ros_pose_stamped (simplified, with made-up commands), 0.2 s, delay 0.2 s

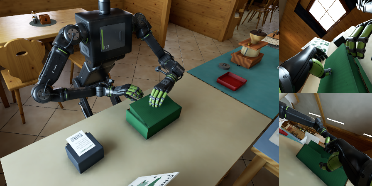R 359 -13 867, 69 52 -51, 42 29 86, 46, tips 15 16 124, 21 78 125, 4 78 125, -12 79 122, -28 81 110. L 485 -10 909, 18 -48 -86, -18 84 -51, 40, tips 17 -20 124, 21 -74 126, 4 -75 125, -13 -76 122, -27 -78 109. Base. Camera 951 -542 1517, -58 53 -62, 64 77 6
right_pose: {position: {x: 0.3591, y: -0.0130, z: 0.8673}, orientation: {x: 0.393, y: 0.774, z: 0.447, w: 0.216}}
right_gripper: {position: 0.0464}
right_thumb: {thumb_x: 0.0154, thumb_y: 0.0164, thumb_z: 0.1244}
right_index: {index_x: 0.0209, index_y: 0.0776, index_z: 0.1253}
right_middle: {middle_x: 0.0044, middle_y: 0.0779, middle_z: 0.1253}
right_ring: {ring_x: -0.0122, ring_y: 0.0794, ring_z: 0.1223}
right_little: {little_x: -0.0279, little_y: 0.0806, little_z: 0.1097}
left_pose: {position: {x: 0.4854, y: -0.0095, z: 0.9090}, orientation: {x: -0.110, y: 0.957, z: -0.258, w: 0.065}}
left_gripper: {position: 0.0398}
left_thumb: {thumb_x: 0.0165, thumb_y: -0.0199, thumb_z: 0.1242}
left_index: {index_x: 0.0212, index_y: -0.0745, index_z: 0.1258}
left_middle: {middle_x: 0.0038, middle_y: -0.0749, middle_z: 0.1254}
left_ring: {ring_x: -0.0126, ring_y: -0.0759, ring_z: 0.1219}
left_little: {little_x: -0.0275, little_y: -0.0777, little_z: 0.1094}
base: {forward: 0.0000, left: 0.0000, turn_left: 0.000}

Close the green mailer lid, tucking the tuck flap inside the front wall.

right_pose: {position: {x: 0.3615, y: -0.0507, z: 0.8981}, orientation: {x: 0.451, y: 0.790, z: 0.388, w: 0.152}}
right_gripper: {position: 0.0465}
right_thumb: {thumb_x: 0.0154, thumb_y: 0.0168, thumb_z: 0.1244}
right_index: {index_x: 0.0209, index_y: 0.0772, index_z: 0.1253}
right_middle: {middle_x: 0.0043, middle_y: 0.0778, middle_z: 0.1252}
right_ring: {ring_x: -0.0122, ring_y: 0.0786, ring_z: 0.1213}
right_little: {little_x: -0.0272, little_y: 0.0806, little_z: 0.1088}
left_pose: {position: {x: 0.4751, y: -0.0105, z: 0.8921}, orientation: {x: -0.120, y: 0.955, z: -0.254, w: 0.097}}
left_gripper: {position: 0.0461}
left_thumb: {thumb_x: 0.0192, thumb_y: -0.0135, thumb_z: 0.1246}
left_index: {index_x: 0.0212, index_y: -0.0747, index_z: 0.1258}
left_middle: {middle_x: 0.0038, middle_y: -0.0751, middle_z: 0.1255}
left_ring: {ring_x: -0.0126, ring_y: -0.0752, ring_z: 0.1218}
left_little: {little_x: -0.0275, little_y: -0.0776, little_z: 0.1094}
